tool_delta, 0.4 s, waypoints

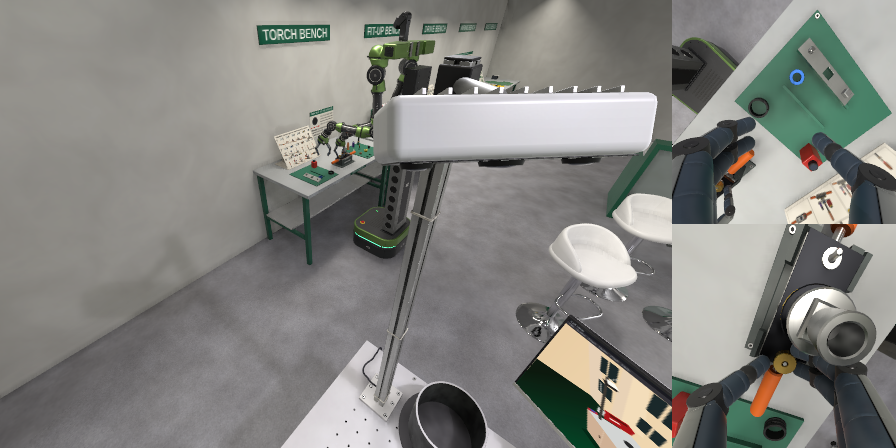R 48 994 2396, 0 100 0, 98 0 -20, 22, tips 0 -24 145, 12 16 147, -12 16 147. L -94 891 2179, 0 100 0, -100 0 -1, 62, tips 0 40 146, 12 -39 147, -12 -39 147. Base. Camera 1866, 1 59 81, 100 -1 0

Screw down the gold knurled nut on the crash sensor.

R501500501499500583478t500533484i500475488m500476488 L500500500500500500501t500500500i500500500m500500500 B500500500
